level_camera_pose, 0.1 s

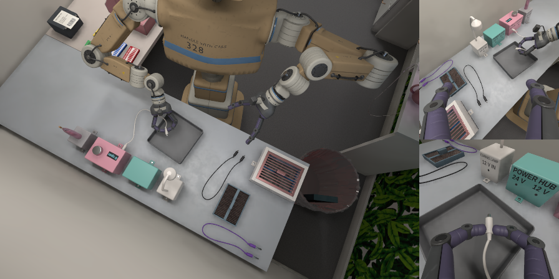R -183 1017 304, 15 66 -73, -98 0 -19, 7, tips 0 -12 130, 0 12 130. L 125 778 266, -60 73 -33, -39 9 92, 126, tips 0 75 146, 0 -74 147. Base. Camera 1087, 2 97 26, 100 -2 0
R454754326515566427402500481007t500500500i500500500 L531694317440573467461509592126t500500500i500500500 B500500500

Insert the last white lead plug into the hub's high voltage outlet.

R453754319502566425400500497000t500514491i500480487
